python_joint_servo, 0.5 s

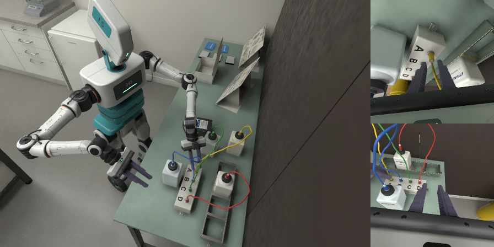R joints 88 80 -78 115 -105 50 -157, 573 -326 305, 76 24 -61, 30 -95 0, 30. L joints 82 12 -92 68 -111 51 -154, 656 -33 114, 46 -33 -82, 58 82 0, 30. Torso joints 386. Base. Camera 937 -607 1217, -36 54 -76, 80 60 5
right.servo_j([1.537, 1.388, -1.360, 2.002, -1.829, 0.872, -2.734])
right.gripper.move(0.030)
left.servo_j([1.425, 0.215, -1.613, 1.180, -1.929, 0.888, -2.680])
left.gripper.move(0.030)
torso.move(0.386)
base.move(0.000, 0.000, 0.000)

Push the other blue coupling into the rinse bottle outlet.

right.servo_j([1.537, 1.388, -1.360, 2.003, -1.828, 0.871, -2.735])
left.servo_j([1.418, 0.193, -1.618, 1.148, -1.941, 0.877, -2.675])
left.gripper.move(0.000)
